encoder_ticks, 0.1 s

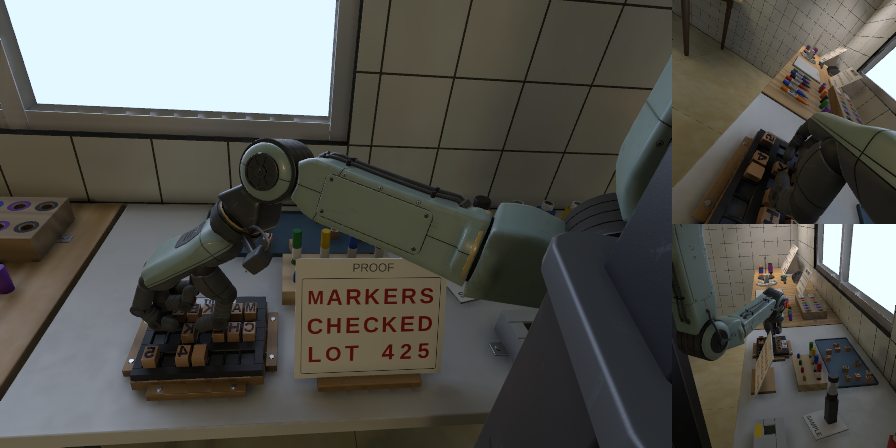R joints -77 -5 100 19 -65 -29, 104 447 38, -4 -3 -100, -23 97 -2, 9, tips 22 36 129, 24 77 131, 8 53 86, -13 49 76. Torso joints 730. Base. Camera -239 199 470, 83 14 -54, 22 -97 8
1177,1997,3182,2266,1314,1717,9,22,36,129,24,77,131,8,53,86,-13,49,76,730,0,0,2048

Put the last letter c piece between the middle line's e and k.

1176,1997,3187,2266,1310,1719,10,22,36,129,24,77,131,8,52,88,-13,49,79,730,0,0,2048
